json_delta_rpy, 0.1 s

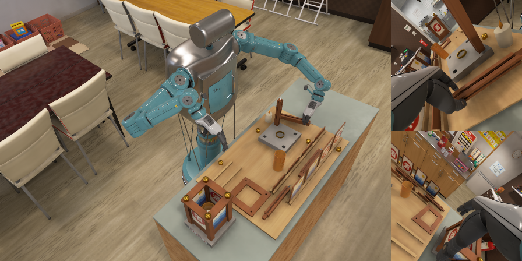R 401 -360 1156, 1 0 -100, 100 0 1, 96, tips 15 -12 123, 21 106 124, 4 106 125. L 533 258 859, 1 1 -100, -11 99 1, 9, tips 15 -30 124, 15 -63 125, 6 -44 66. Base. Camera 973 -955 2101, -52 45 -73, 73 68 -10

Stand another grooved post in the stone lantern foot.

{"left": {"position": {"x": -5.8, "y": -0.4, "z": 18.7}, "grip": 0.00, "middle": {"middle_x": 0.0, "middle_y": 0.0, "middle_z": -1.7}}}
